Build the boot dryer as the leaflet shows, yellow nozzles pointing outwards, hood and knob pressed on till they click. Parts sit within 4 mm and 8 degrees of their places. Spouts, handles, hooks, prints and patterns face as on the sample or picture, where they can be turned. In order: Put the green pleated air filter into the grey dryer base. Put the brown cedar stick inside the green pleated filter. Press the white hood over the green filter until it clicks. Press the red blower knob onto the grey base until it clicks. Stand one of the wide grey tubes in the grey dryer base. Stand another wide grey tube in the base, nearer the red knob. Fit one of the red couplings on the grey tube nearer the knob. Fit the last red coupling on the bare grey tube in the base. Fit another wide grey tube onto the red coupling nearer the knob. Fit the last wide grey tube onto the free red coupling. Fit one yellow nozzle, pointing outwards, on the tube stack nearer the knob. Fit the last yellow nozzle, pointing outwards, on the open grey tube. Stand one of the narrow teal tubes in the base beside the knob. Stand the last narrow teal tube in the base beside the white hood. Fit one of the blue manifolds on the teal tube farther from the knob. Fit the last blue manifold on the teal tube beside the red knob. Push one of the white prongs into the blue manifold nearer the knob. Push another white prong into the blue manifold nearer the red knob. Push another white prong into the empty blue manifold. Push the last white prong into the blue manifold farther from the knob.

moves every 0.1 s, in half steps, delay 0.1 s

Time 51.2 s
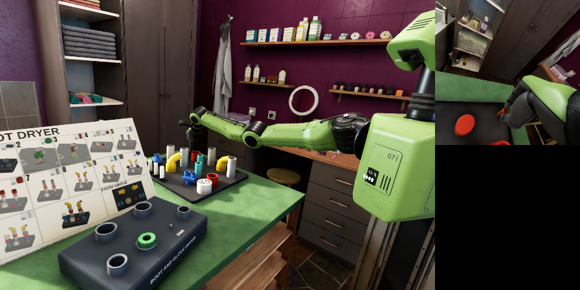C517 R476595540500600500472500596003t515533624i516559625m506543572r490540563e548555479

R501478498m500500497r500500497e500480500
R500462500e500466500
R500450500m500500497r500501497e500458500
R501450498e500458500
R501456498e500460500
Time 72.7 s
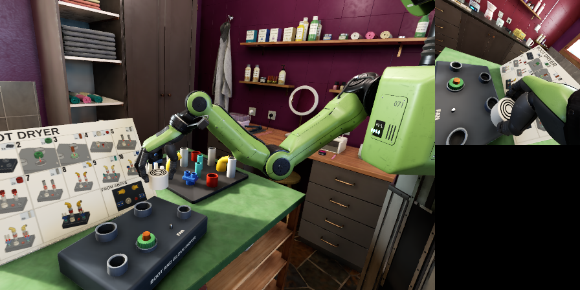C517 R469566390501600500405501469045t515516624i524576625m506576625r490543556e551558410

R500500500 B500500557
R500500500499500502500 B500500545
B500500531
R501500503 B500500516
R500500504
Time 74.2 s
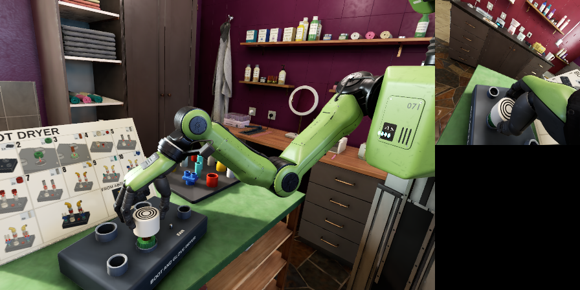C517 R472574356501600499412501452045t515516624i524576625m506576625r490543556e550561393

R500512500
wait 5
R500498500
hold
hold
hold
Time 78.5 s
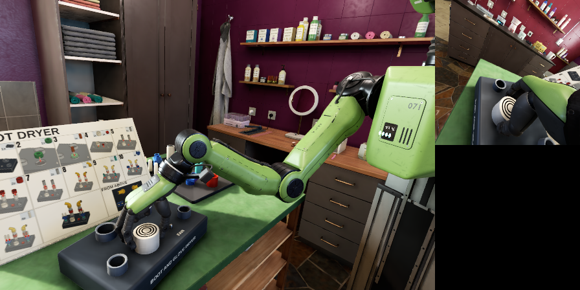C517 R472585356499600499412499453045t515515624i524575625m505575624r490543556e554565395

R502502501
R502498501
R502494501
R502492501
hold
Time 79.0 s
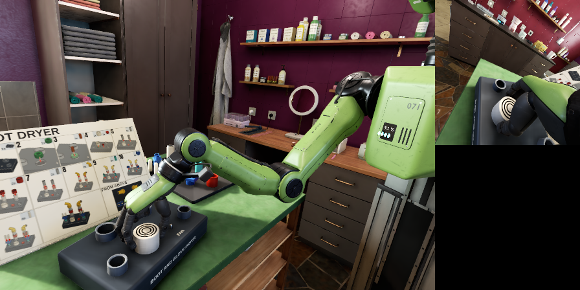C517 R472584356500600499412500452045t515515624i524575625m505575625r490543556e554565395

hold
Rt501518497i499491499m500492498
R502492501t500499500i500499500m500499500
Rt500498500i500501500m500501500
R502492501t500497500i500502500m500502500
Rt500497500i500503500m500503500
R500498500t500493500i499507500m500507500r500499502
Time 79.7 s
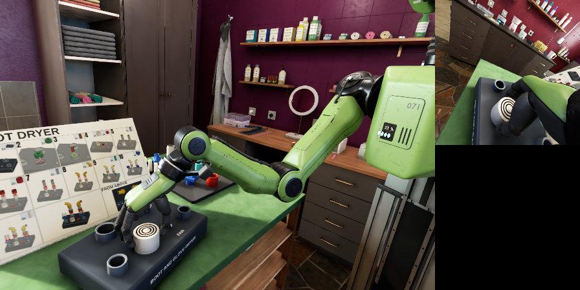C517 R472583356501600499412500452051t515512624i525578625m505579625r490543556e553565395

Ri499509500m501510500r500499505
Rt500497500i499506500m501506500r500499506
Ri500502500m501502500r500499506
Rr500499505
R500488500t500501500r500499504
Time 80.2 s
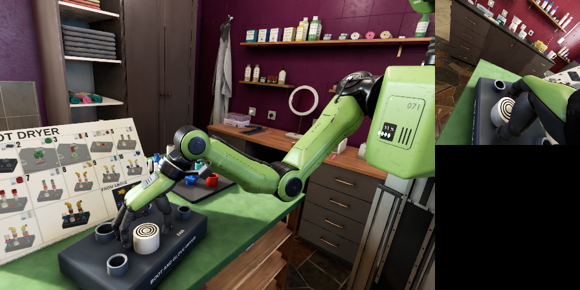C517 R472583356501600499412500452065t515507624i524586626m506587625r490541563e553564395

R500466500m500499500
R501440498
R501420498
R497408505
R494402517500504500500
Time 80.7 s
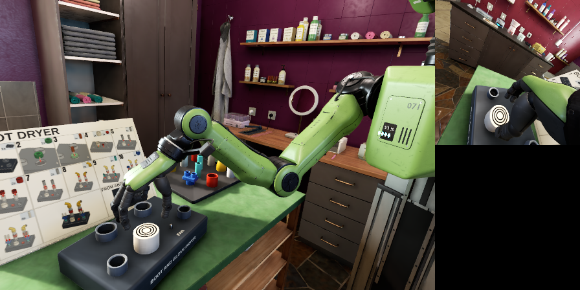C517 R472570356501600499412500452064t515507624i524586626m506586625r490540566e550560393

R487410540500512500500
R475428568503522499500
R470448588503528499500
R467466600503532499500
R469478603502534501500
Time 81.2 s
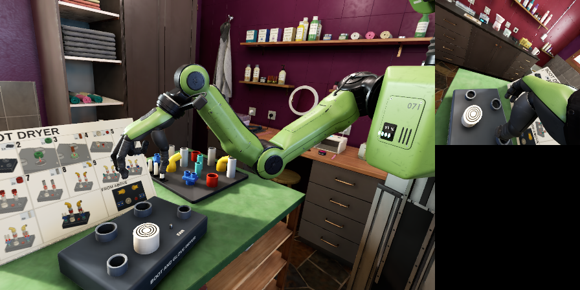C517 R467550372501600500405501468063t515507624i524586626m506586625r490540566e540551398

R470482606502536501500
R471484608501536498500
R473486609501536498500
R476490608502534501500
R479492610502534501500
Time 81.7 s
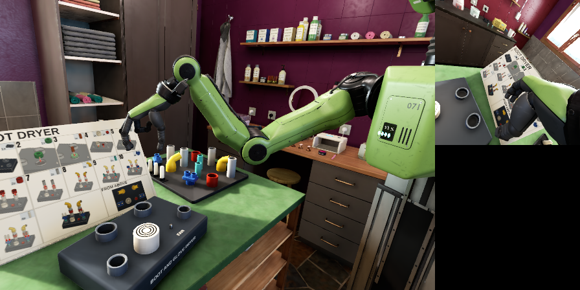C517 R459546399502600501400502500063t515507624i524586626m506586625r490540566e534547415

R481492611502534501500
R483492612501534498500
R483494612501534498500
R487496612500534500500
R490498611502534501500
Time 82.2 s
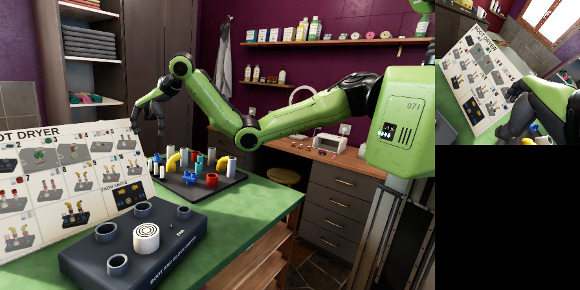C517 R454544428502600501405502531063t515507624i524586626m506586625r490540566e532543431

R494498613502532501500
R495500614502532501500
R498502613500532500500
R501502612500532500500
R503504611502530501500
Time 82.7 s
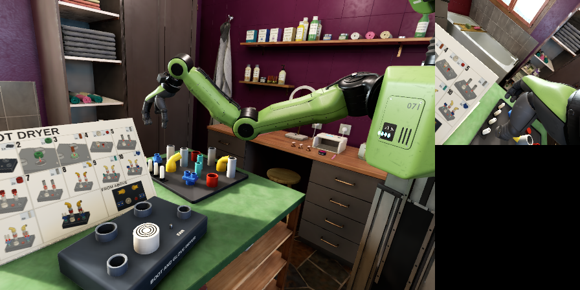C517 R453544458503600500418502558063t515507624i524586626m506586625r490540566e532538446

R508506611502530501500
R511506610500530500500
R515508610500528500500
R519510607502528501500
R521512606501526503500
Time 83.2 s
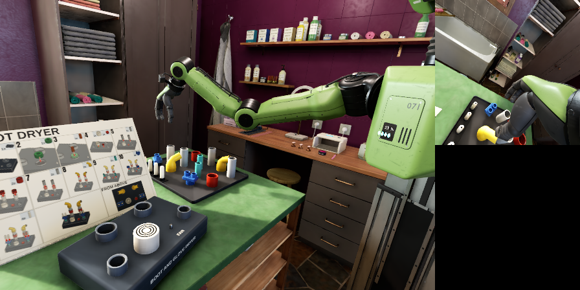C517 R456546487503600499437502577063t515507624i524586626m506586625r490540566e535531459

R526514606501526503500
R529520605501526503500
R532528603501526503500
R531542591502526501500
R528564574502524501500
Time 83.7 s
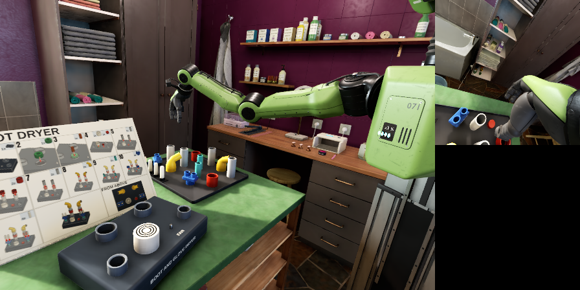C517 R463551515501600499458501591063t515507624i524586626m506586625r490540566e539526469

R518584549502520501500
R509596522502514501500
R503592504502508501500
R501576498
R501548498
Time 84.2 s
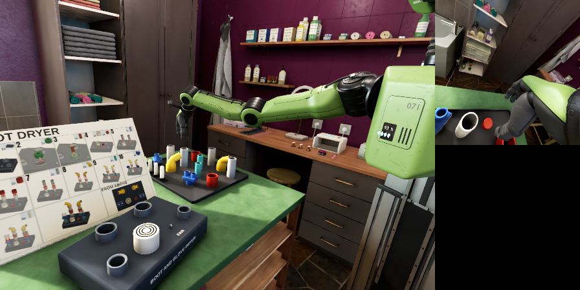C517 R466574524500600500470500595063t515508624i524586626m506586625r490540566e543531471

R501520498
hold
hold
R500498500
R500504500
R500516500e500516500
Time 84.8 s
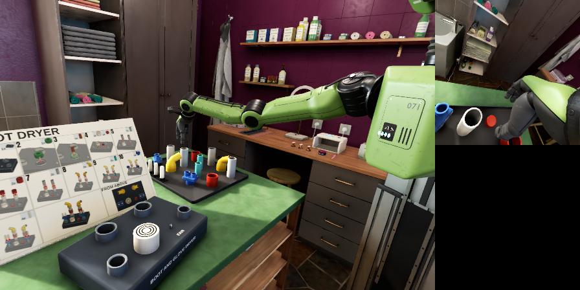C517 R466578523500600500470500595063t515508624i524586626m506586625r490540566e543533471

R500534500e500534500
R500546500e500544500
R500546500e500542500
R500538500e500538500
R501522498e499530502
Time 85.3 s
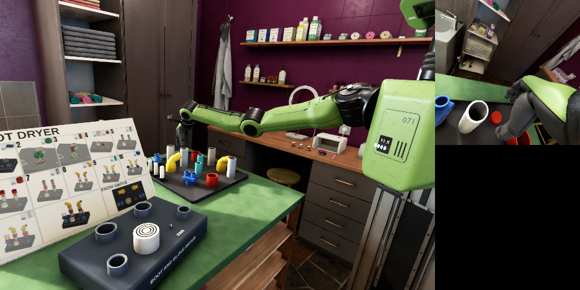C517 R466588524500600500470500595063t515508624i524586626m506586625r490540566e543541470

Re499516502
hold
hold
R500500500
hold
R500508500t500508500i500492500m500495500
